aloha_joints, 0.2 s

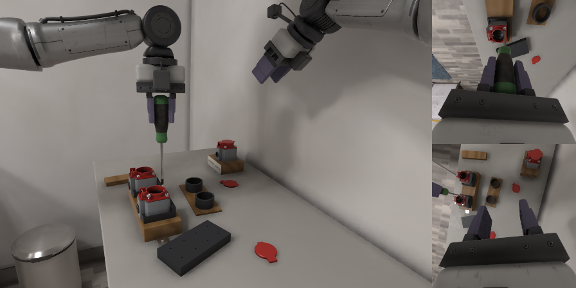R joints -19 37 -16 132 50 -62 -34, 294 -176 346, 29 60 -74, 91 -42 1, 50. L joints -19 9 -50 121 -5 -103 82, 139 17 253, -7 -4 -100, 54 -84 0, 29. Torso joints 691. Base. Camera -353 -271 372, 91 30 -30, 33 -94 4
[-0.328, 0.157, -0.876, 2.109, -0.081, -1.791, 1.437, 0.31, -0.335, 0.653, -0.276, 2.302, 0.868, -1.090, -0.593, 0.53, 0.691, 0.000, 0.000, 0.000]

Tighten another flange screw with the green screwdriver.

[-0.475, 0.038, -0.734, 2.121, -0.222, -1.712, 1.759, 0.00, -0.336, 0.653, -0.276, 2.302, 0.868, -1.090, -0.593, 0.53, 0.691, 0.000, 0.000, 0.000]
